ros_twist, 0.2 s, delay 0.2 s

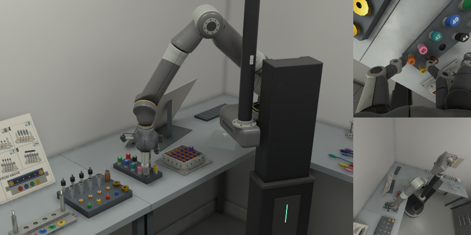R 113 494 60, 6 -2 -100, 94 -32 6, 26, tips 0 -26 176, 30 124 157, 0 24 177, -30 122 159. Camera -1583 871 976, 89 -26 -37, -28 -96 1

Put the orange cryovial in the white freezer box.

twist: {linear: {x: 0.000, y: 0.000, z: 0.000}, angular: {x: 0.00, y: 0.00, z: 0.00}}
gripper: {position: 0.020}
thumb: {thumb_x: 0.000, thumb_y: 0.018, thumb_z: 0.000}
index: {index_x: 0.000, index_y: 0.000, index_z: 0.000}
middle: {middle_x: 0.000, middle_y: -0.016, middle_z: 0.000}
ring: {ring_x: 0.000, ring_y: 0.000, ring_z: 0.000}
